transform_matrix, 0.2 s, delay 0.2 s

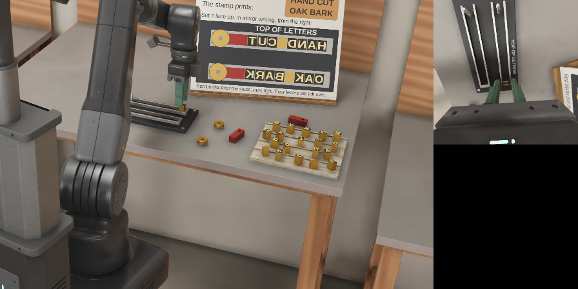R 571 95 904, 0 0 -100, 98 22 0, 24. Camera -920 -749 1800, 77 38 -52, 48 -88 7
matrix: -0.215 0.977 0.004 0.571 0.977 0.215 -0.002 0.095 -0.002 0.003 -1.000 0.904; gripper: 0.024

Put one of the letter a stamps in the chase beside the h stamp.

matrix: 0.182 0.983 0.000 0.588 0.983 -0.182 -0.003 0.035 -0.003 0.001 -1.000 0.918
